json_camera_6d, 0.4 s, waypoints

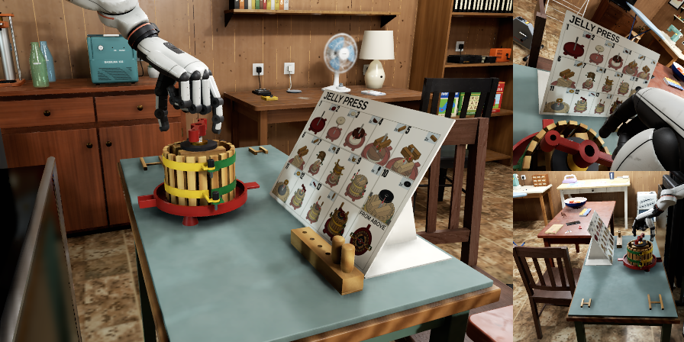R -148 -104 951, 3 94 33, 96 7 -27, 71, tips 21 3 176, 21 129 178, 9 62 105, -14 57 94, -31 56 84. Base. Camera 414, 0 -95 -31
{"arm": {"position": [-0.148, -0.104, 0.951], "rotation": [0.279, -0.324, 0.904, 0.960, 0.067, -0.272], "gripper": 0.071, "thumb": [0.021, 0.003, 0.176], "index": [0.021, 0.129, 0.178], "middle": [0.009, 0.062, 0.105], "ring": [-0.014, 0.057, 0.094], "little": [-0.031, 0.056, 0.084]}, "base": [0.000, 0.000, 0.000]}

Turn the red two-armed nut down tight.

{"arm": {"position": [-0.156, -0.104, 0.952], "rotation": [0.277, -0.325, 0.904, 0.961, 0.069, -0.269], "gripper": 0.071, "thumb": [0.021, 0.003, 0.177], "index": [0.021, 0.129, 0.178], "middle": [0.008, 0.062, 0.105], "ring": [-0.014, 0.057, 0.094], "little": [-0.030, 0.055, 0.084]}, "base": [0.000, 0.000, 0.000]}
